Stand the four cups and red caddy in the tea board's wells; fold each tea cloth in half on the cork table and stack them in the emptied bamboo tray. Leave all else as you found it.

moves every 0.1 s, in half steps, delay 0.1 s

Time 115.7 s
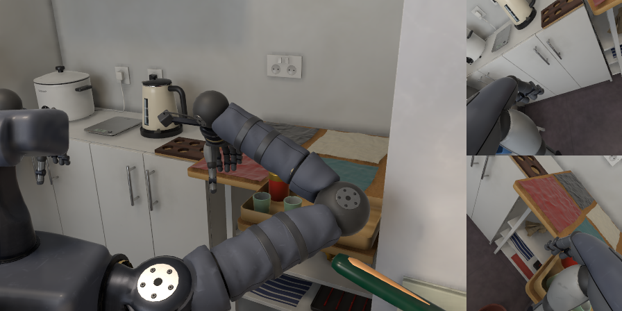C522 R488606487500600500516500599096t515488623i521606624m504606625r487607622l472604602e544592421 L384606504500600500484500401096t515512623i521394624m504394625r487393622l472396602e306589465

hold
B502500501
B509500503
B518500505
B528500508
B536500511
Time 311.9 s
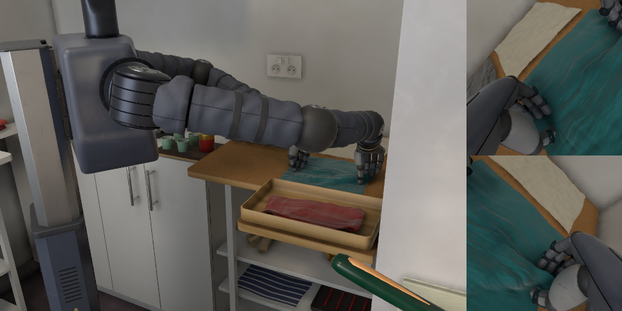C522 R588635542501600502536498593030t515525624i521569625m504570625r488570622l473572609e537567455 L545635565502600501432502427025t515471623i521432625m504431625r487430621l472428609e472569602

Rt500498501 Lt500507501i500496500m500496501
Lt500507501i500497500
Lt500507501i500498500
Lt500517501i500493500m500488500r500491500l500492500
Lt500526500i500488500m500480500r500485500l501488500
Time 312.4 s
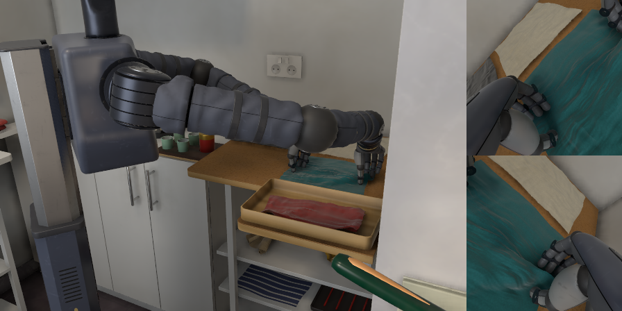C522 R588634542501600502536498593030t515524625i521570625m504570625r488571622l473572609e537567455 L546635565502600501432502426034t515475624i521426626m504426626r487428622l472426609e472569602

L498502498t500527499m500480499
Lt500523498m500494499
Rt500498500 Lt500515498m500504500l500497500
Lt500506499l500497500
Lt500488502i500506500m500501500r500503500l500501500
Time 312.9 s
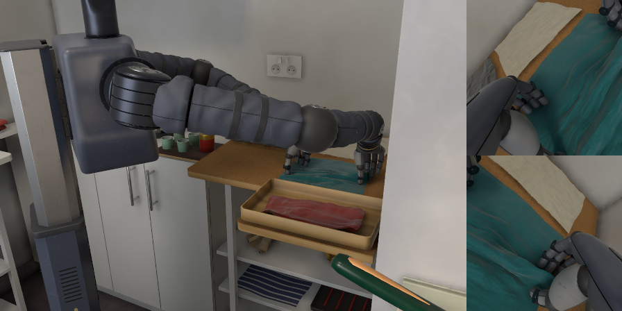C522 R588635542501600502536498593030t515524624i521570625m504570625r488571622l473572609e537567455 L545635565501600501432502427076t515505623i521416625m504413625r487415621l473414609e472569602

Lt501471501i499512499m500503499
Lt502461498i499517498m500507499r500503500l500503500
Rt500497500 Lt502465495i500515497m500508499r500504500l500503500
Lt500509500i501488501m500500501r500497500l500497500
L502500502
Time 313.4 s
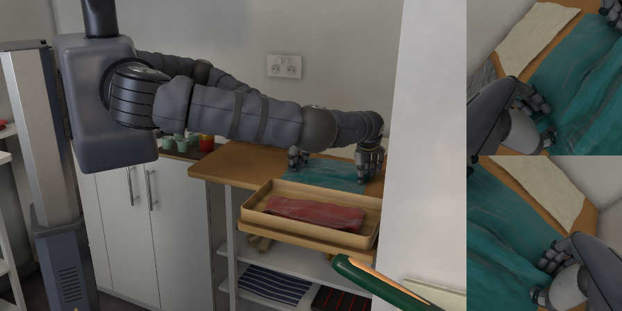C522 R588635542501600502536498593031t515524624i521570625m504570625r488571622l473572609e537567455 L545635565501600501432502427029t516469622i521431624m504419624r487419622l473417609e472569602

L500496500m500496501l500496500
Rt499497501 L500496498t499514500i500495500
L500496500t499508500
L500494500t500502500
Lt500498500
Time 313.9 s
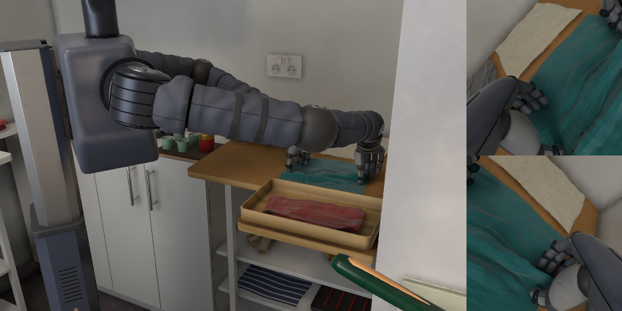C522 R588635542501600502536498593031t515524624i521570625m504570625r488571622l473572609e537567455 L545634565501600501432502427064t515494624i521416626m504416625r487415621l473413609e472568602

L502496498
L502498498500500502500t500498500
L500498498
hold
hold
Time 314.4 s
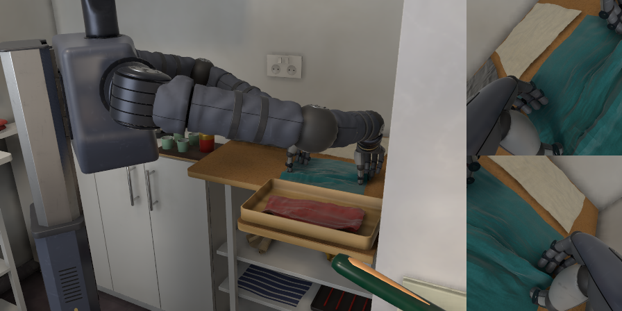C522 R588635542501600502536498593031t515524624i521570625m504570625r488571622l473572609e537567455 L545633564501600501432501427061t515491624i521416626m504416625r487415621l473413609e472568602

hold
L500504500
L500512500
L500518500
L502520500
Rt500496500 L500520500
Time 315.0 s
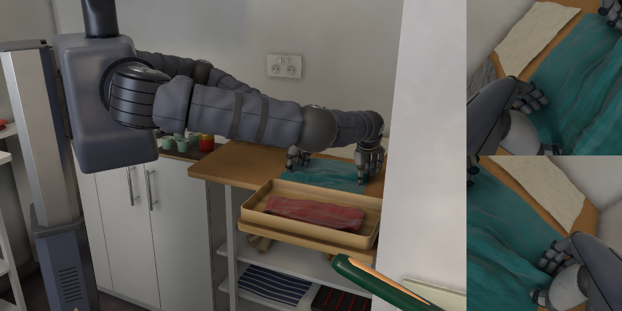C522 R588634542501600502536498593031t515524624i521570625m504570625r488571622l473572609e537567455 L545635564501600501432501426061t514492624i521416626m504416625r487415621l473413609e472569602

L500516500
L500514500t501498501
Rt500497501 L500512500
Rt500498501
L500510500t502498500
hold
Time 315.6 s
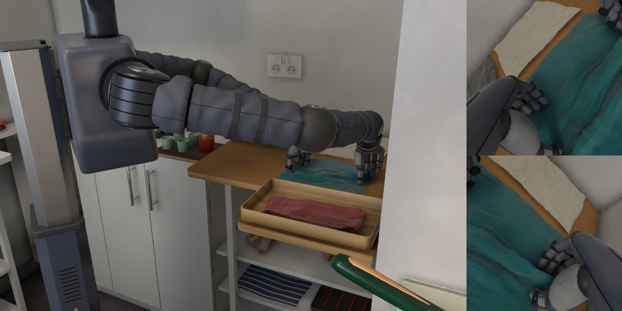C522 R588634542501600502536498593032t515523625i521570625m504570625r488571622l473572609e537567455 L545635564501600501432501427061t514492624i521415625m504416625r487415621l473413609e472569602

Rt500499500 Lt502498500
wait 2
L500500500
Rt500499500 L500498500i499500500
L500492500t502498500
Rt500501500 L498484496t500501500
Rt499501500 L493482486t499501500
L485488477500502500500i501500500
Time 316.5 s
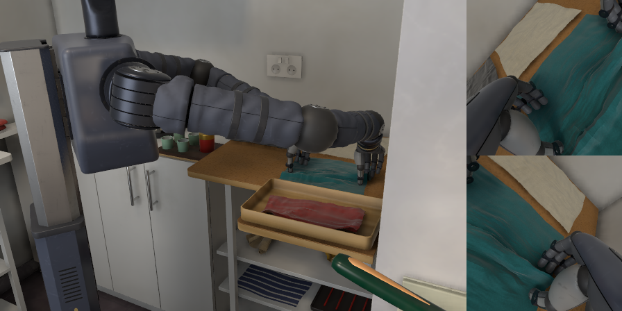C522 R588635542501600501536498593032t516522625i521570625m504570625r488571622l473572609e537567455 L545632564501600501432501427060t516490625i520415625m504415625r487415621l473413609e472568602

Rt499501500 L483494473
L483498473
Rt499501500 L487508477500500498500
L491514486
Rt499502500 L496516492
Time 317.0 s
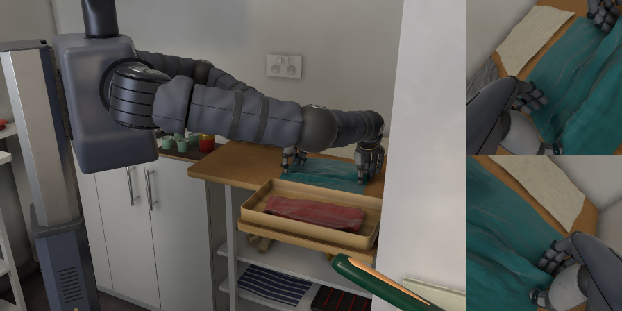C522 R588635542501600502536498593032t515523625i521570625m504570625r488571622l473572609e537567455 L541632557502600501432502427060t515490625i521415625m504415625r487415621l473413609e473570601

L500512498
L500508500
hold
Rt499502499
hold
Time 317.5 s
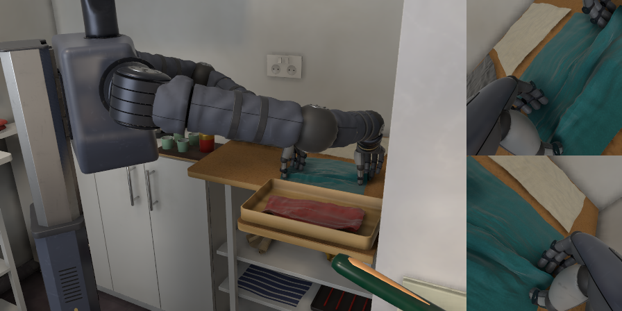C522 R588635541501600501536498593032t515523624i521570625m504570625r488571622l473572609e537567455 L540634556502600501432502427060t515490625i521415625m504415625r487415621l473413609e473571600

hold
L502506500
Rt498503500 L502512500
L500514500
L498516502
L500512502
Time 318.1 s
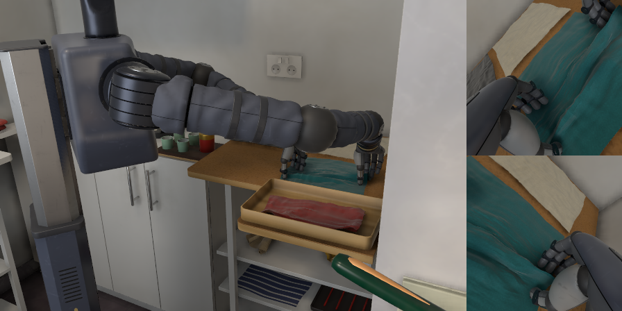C522 R588635541501600502536498593031t515524624i521570625m504570625r488571622l473572609e537567455 L540635556502600501431502427060t514490624i521415625m504415625r487415621l473413609e473571600

Rt499502500 L500510502t501501500
L500508502
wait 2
R502504498t499494499i500508500m500508500r500508500l500508500 Lt501510500i500492500m500492500r500492500l500495499
R500504496t499485499i500515500m500515500r500514500l501512500 L498508500t501520499i500485500m500484500r500486500l500489496
R498506494t499482499 Lt501523499m500486500r500487500l500490496
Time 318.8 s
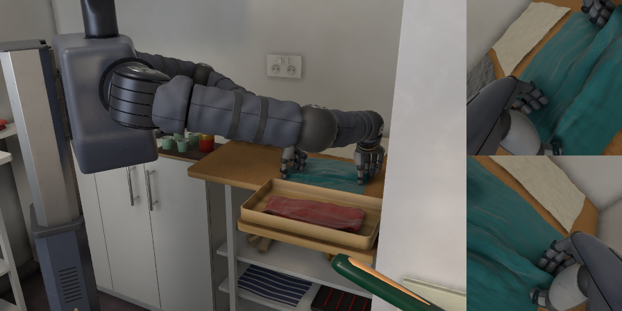C522 R588635541501600502536498593037t515523624i521574625m504574625r488575622l473577609e537567454 L541635557502600501432502427066t515492624i521411626m504411626r487410622l472409609e473571600

R496506492t500482500l500505500 L496508496t501523497r500492500l500493497
R497506490t500485500m500504500l499504500 L496506494t501516496
R497506490t501488500 L496506494
R497508490t501490500m500501500 L498506496t500502499i500502500m500501500r500502500l500501500
R495508490m500499500 L498506498t499482505i499508502m500506501r500506500l500504502
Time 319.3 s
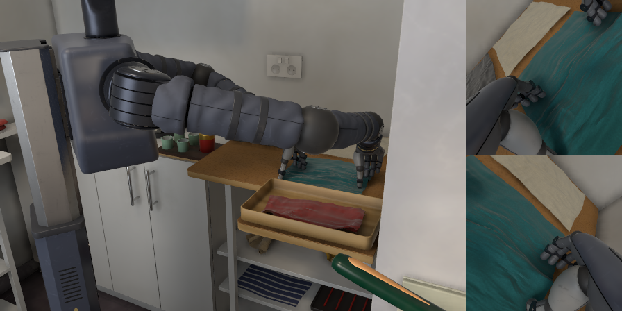C522 R587635540501600502536498593063t514507624i521584625m504586625r488584622l472587609e537567452 L540635556502600501432502427096t516517621i521401626m504399625r487400622l472400605e473572600

R495508490t501504501i500496500m500498500r500495500l500494500 L498506496t499468506i499514502m500509500
R497508488t501516500i500492500m500496500 Lt500468505i499515501m500512500r500506500l500504502
R497508490t502525497i499487499m500493499 L500508500500500502500t501470504i500513500m500509500
R496510494t502519497m500493499r500496500l500497500 L502510504t501482502i500505499r500504500l500504502
R500508500t501512498i500494499m500494499r500493500l500494500 L504510506t501491500i500499499r500505500l500504502
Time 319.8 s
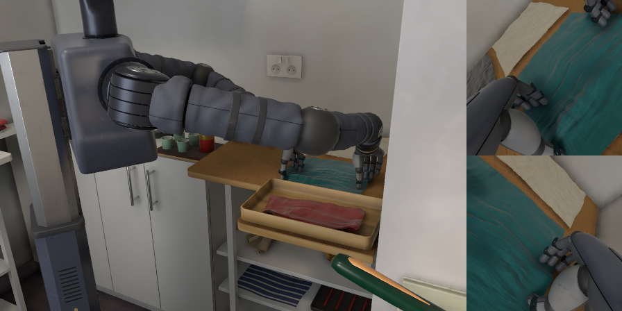C522 R586635536501600501536498593041t515521624i521574625m504580625r488580622l472581609e537567449 L539634554501600500431501427068t514496627i520417627m504410625r487408622l472406608e473572599

Rt501504500i500497500m500494500r500491500l500492500 Lt501496499i500496499l500504501
R502506506t500500501r500493500l500493500 L504510508t501498499r500504500l500504501
Rt500499501i500500501r500495500 Lr500504500l500503500
R500508502i500500501r500496500l500496500 Lt501498500m500501500r500504500
Rm500498500 Lt501498500l499499499
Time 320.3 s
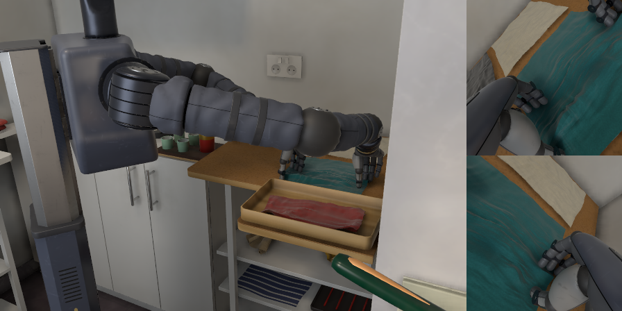C522 R586635537501600502536498593032t515524624i521570625m504573625r488569622l472572609e537567449 L539635555501600501431501427071t514499625i520414626m504412625r487415622l473416611e473572600

Rr500498500l500497500 L502508504t501498500m500499500l499498498
Lt500498500i500499500
R500506502t500498501m500501501r500501500l500501500 L502506504t501489501i500503500m500501500r500501500
R500502502t500494501i501504500m500504501r499506500l500506500 L502502504t501477500i500509500m500505500
R502496502t500491501i501508500m500507501r500511500l500512500 L502496504t502466497i500515498m500508499
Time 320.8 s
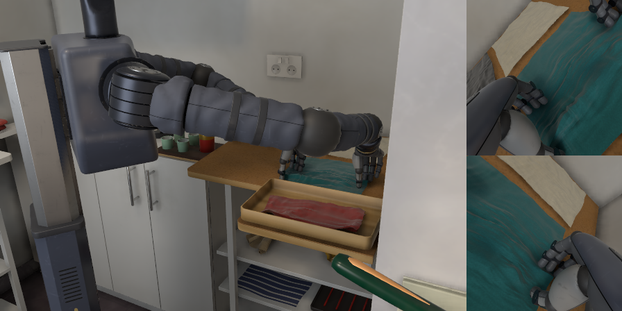C522 R586635537501600502536498593032t515525624i521570625m504572625r488568622l472569609e537567449 L539635555501600501431501427070t515499625i520415626m504413625r487417622l472415609e473572600

R502488502t500490500i500508500r500511500l500511500 L502488504t502468496i500514498m500509499r500503500l500502500
R502484506500498500500t500491500m500504500 L504484506t500510499i501491500m500497500r500497500l500497500
R501484512500496500500t500496500 L506486508500498498500
R501490514502496500500t500499500i500501500 L505492510
Lt499507500
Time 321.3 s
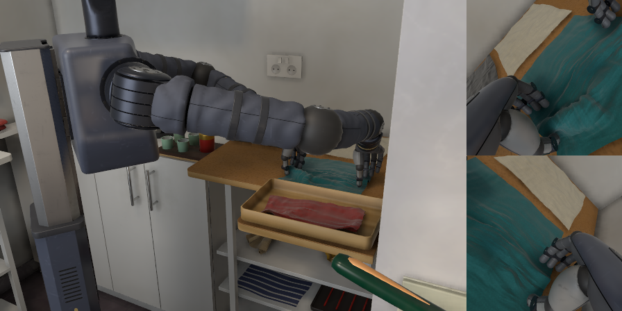C522 R586632538501600502534498594050t515513624i521579625m504579625r488579622l472581610e537566450 L540632557502600501432502427057t515488624i521416625m504416625r487415622l472412609e473570601

Lt500502500
hold
hold
R500502500
R500506500 L500504500
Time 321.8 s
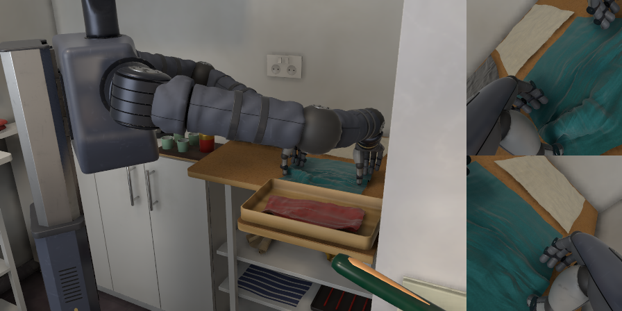C522 R587632539501600502534498594050t515514624i521579625m504579625r488580622l472581610e537566450 L541632557502600501432502427063t515492624i521415625m504415625r487414622l472412609e473570601

R500508502 L500508500
R500508500
R498508500 L500502500
R498506500 L500502500
R498506500
